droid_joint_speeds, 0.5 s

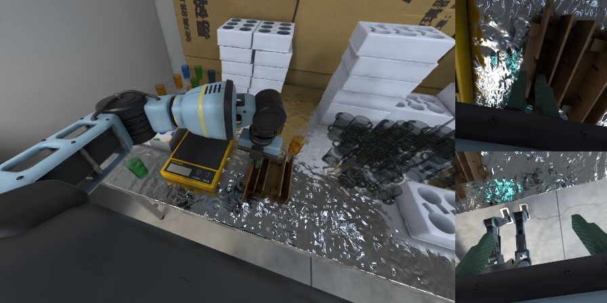R joints 155 61 -81 128 -52 108 -105, 327 -257 323, 0 0 -100, 0 -100 0, 110. L joints 110 16 -83 93 79 -94 73, 501 24 58, 0 1 -100, -5 -100 -1, 14. Torso joints 340. Base. Head 18 52. Camera 208 23 473, 59 19 -79, 30 -95 0

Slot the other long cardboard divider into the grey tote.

[0.00, 0.00, 0.00, 0.00, 0.00, 0.00, 0.00, 0.00, -0.01, 0.00, -0.01, -0.01, -0.01, 0.01, 0.00, 1.00, 0.000, 0.000, 0.000, 0.000, 0.00, 0.00]
